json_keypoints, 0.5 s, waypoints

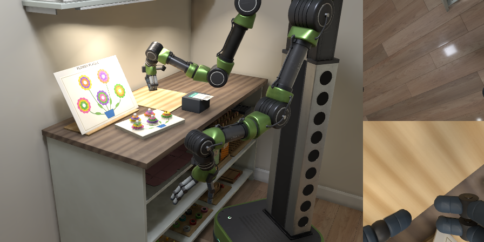R 461 -535 893, 0 1 -100, -5 100 1, 22, tips 0 -20 129, 12 19 131, -12 19 131. L 565 326 765, 32 -11 -94, -95 -7 -31, 126, tips 0 75 145, 12 -74 147, -12 -74 147. Base. Camera 1011 1373 1538, -33 -86 -39, -94 35 1
{"right": {"points": [461.0, -536.2, 1012.7, 461.9, -556.0, 892.5, 459.8, -514.1, 892.9], "thumb": [0.0, -20.2, 128.6], "index": [11.5, 18.7, 131.1], "middle": [-11.5, 19.0, 131.2]}, "left": {"points": [527.0, 339.4, 878.0, 496.3, 320.7, 742.2, 634.6, 331.5, 788.1], "thumb": [0.0, 75.2, 145.4], "index": [11.5, -74.1, 146.5], "middle": [-11.5, -74.1, 146.5]}, "base": [0.0, 0.0, 0.000]}

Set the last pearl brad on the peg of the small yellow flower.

{"right": {"points": [387.3, -723.4, 974.4, 388.7, -744.1, 854.4, 385.4, -703.3, 854.3], "thumb": [0.0, -19.5, 129.5], "index": [11.5, 18.3, 130.9], "middle": [-11.5, 18.4, 130.6]}, "left": {"points": [527.1, 339.1, 878.0, 496.4, 320.6, 742.2, 634.7, 331.3, 788.0]}, "base": [-0.1, 0.0, 0.000]}
